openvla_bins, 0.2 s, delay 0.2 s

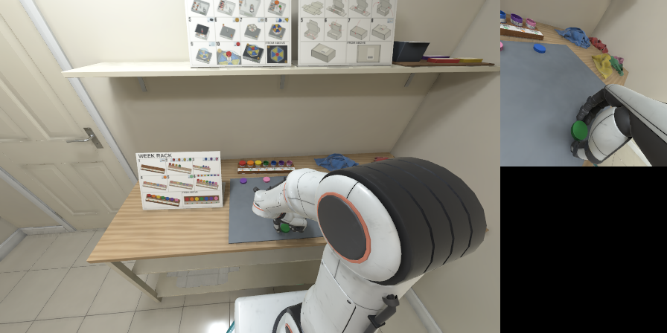R 168 279 781, -1 77 64, 93 -23 29, 46, tips 19 27 177, 34 93 178, 9 94 178, -14 57 94, -30 56 84. Base. Camera 737, 0 -78 -63

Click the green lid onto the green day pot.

128 128 128 128 128 128 53 128 129 128 127 125 127 128 126 127 128 128 126 128 128 126 128 128 128
